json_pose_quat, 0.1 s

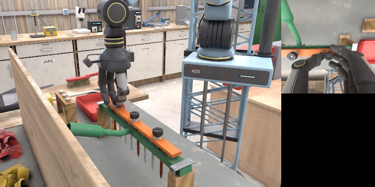R 530 -244 177, 0 0 -100, -62 -78 0, 23, tips 0 -22 176, 30 14 176, 0 24 178, -30 14 176. Camera 1210 144 495, -85 -38 -36, -40 92 -1
{"arm": {"position": [0.530, -0.244, 0.177], "rotation": [0.001, 0.944, -0.330, -0.001], "gripper": 0.023, "thumb": [0.000, -0.022, 0.176], "index": [0.030, 0.014, 0.176], "middle": [0.000, 0.024, 0.178], "ring": [-0.030, 0.014, 0.176]}}

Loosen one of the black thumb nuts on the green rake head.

{"arm": {"position": [0.529, -0.246, 0.178], "rotation": [0.002, 0.993, -0.122, -0.001], "gripper": 0.008, "thumb": [0.000, -0.012, 0.172], "middle": [0.000, 0.013, 0.175], "ring": [-0.030, 0.013, 0.176]}}
